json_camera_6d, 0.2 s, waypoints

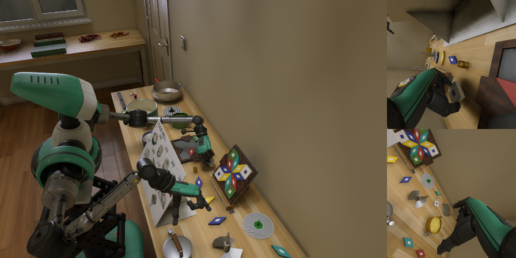R -3 270 908, 22 96 19, 90 -27 34, 72, tips 15 -12 123, 15 106 124, 6 43 74, -10 40 66, -21 39 60. L 82 169 1517, 47 77 43, 22 -57 79, 28, tips 15 -17 125, 16 -76 125, 6 -44 66, -10 -40 59, -21 -40 53. Base. Camera 1073, -2 -81 -59
{"right": {"position": [-0.003, 0.270, 0.908], "rotation": [-0.374, -0.102, 0.922, 0.902, -0.271, 0.336], "gripper": 0.072, "thumb": [0.015, -0.012, 0.123], "index": [0.015, 0.106, 0.124], "middle": [0.006, 0.043, 0.074], "ring": [-0.010, 0.040, 0.066], "little": [-0.021, 0.039, 0.060]}, "left": {"position": [0.082, 0.169, 1.517], "rotation": [-0.854, 0.283, 0.437, 0.215, -0.573, 0.791], "gripper": 0.028, "thumb": [0.015, -0.017, 0.125], "index": [0.016, -0.076, 0.125], "middle": [0.006, -0.044, 0.066], "ring": [-0.010, -0.040, 0.059], "little": [-0.021, -0.040, 0.053]}, "base": [0.000, 0.000, 0.000]}

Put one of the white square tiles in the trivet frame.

{"right": {"position": [-0.004, 0.269, 0.908], "rotation": [-0.373, -0.095, 0.923, 0.902, -0.271, 0.336], "gripper": 0.071, "thumb": [0.015, -0.012, 0.123], "index": [0.016, 0.106, 0.124], "middle": [0.006, 0.043, 0.074], "ring": [-0.010, 0.040, 0.066], "little": [-0.021, 0.040, 0.061]}, "left": {"position": [0.076, 0.126, 1.537], "rotation": [-0.872, 0.410, 0.266, -0.006, -0.554, 0.833], "gripper": 0.014, "thumb": [0.016, -0.032, 0.122], "index": [0.017, -0.062, 0.123], "middle": [0.006, -0.044, 0.063], "ring": [-0.010, -0.041, 0.057], "little": [-0.021, -0.041, 0.051]}, "base": [0.000, 0.000, 0.000]}
